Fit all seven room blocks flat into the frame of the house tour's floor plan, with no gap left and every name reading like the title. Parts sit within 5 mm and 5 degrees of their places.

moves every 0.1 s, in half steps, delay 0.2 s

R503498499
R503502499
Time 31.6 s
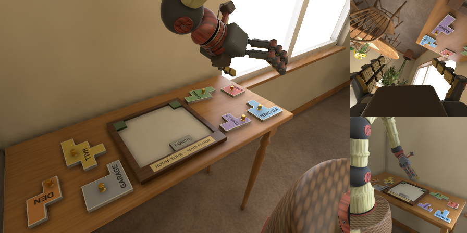C537 R555562379574560531438544565132e550438312

R503512499e497518503
R503528499e497534501
R503542499e494546504
R503550499e490550509
R503546499e493548508
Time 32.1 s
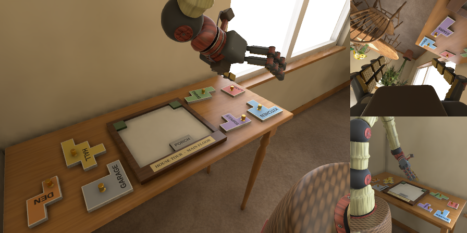C537 R555567379574560531438544565132e549442312

R503540499e497544503
R501538498e497544503
R501540498e496544505
R502538501e497544503
R502538501e497544503
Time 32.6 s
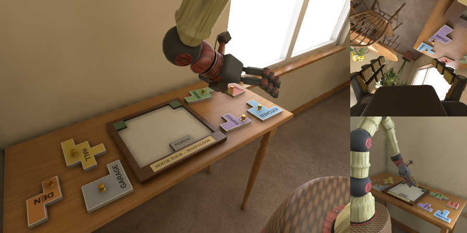C537 R555580379574559531438544565132e549454313

R503536499e497542501
R503526499e501538498
R503512499e503524497
hold
hold
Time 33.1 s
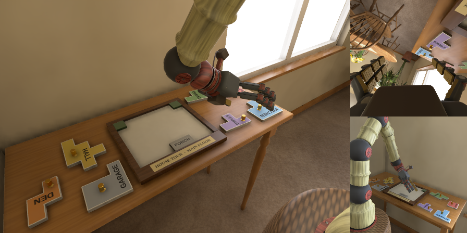C537 R555590379574559531438544565132e550465312

hold
hold
R498496510502506507460
R493492523502512516460
R488488542501518524460
